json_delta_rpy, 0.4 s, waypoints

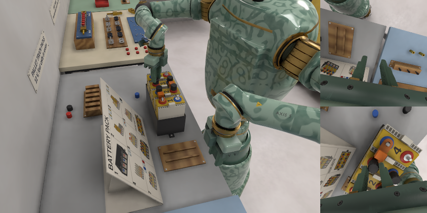R 362 -153 202, 1 0 -100, -82 -57 -1, 26. L 364 301 216, 0 0 -100, 17 99 0, 32. Base. Camera 675 588 772, -30 -67 -68, -91 40 1

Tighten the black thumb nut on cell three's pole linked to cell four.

{"right": {"position": {"x": 1.8, "y": 1.0, "z": -0.1}, "rotation": {"roll": 0.0, "pitch": 0.2, "yaw": -49.2}, "grip": 0.00}, "left": {"position": {"x": 1.1, "y": -0.2, "z": 0.4}, "rotation": {"roll": 0.3, "pitch": -0.2, "yaw": 0.2}}, "base": {"forward": -0.3, "left": -0.1, "turn_left": 0.0}}
